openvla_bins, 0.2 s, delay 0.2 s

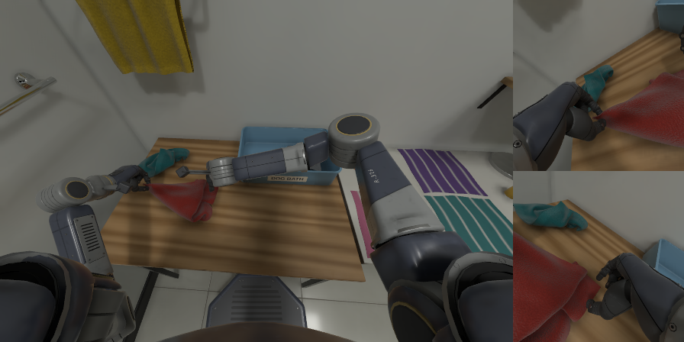R -173 45 650, -26 63 73, -19 -77 60, 25, tips 15 19 124, 15 74 126, 6 43 74, -10 41 66, -21 39 59. L -397 52 619, 10 48 87, 2 88 -48, 0, tips 14 -38 123, 16 -55 124, 6 -45 62, -10 -43 56, -22 -42 51. Base. Head 0 52. Camera 615, 0 -61 -79

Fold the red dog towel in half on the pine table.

129 129 127 130 129 130 68 128 128 128 128 128 128 128 128 128 128 128 128 128 128 128 125 128 127 129 126 128 0 128 128 128 128 128 128 128 128 128 128 128 128 128 128 128 128 128 128 128 128
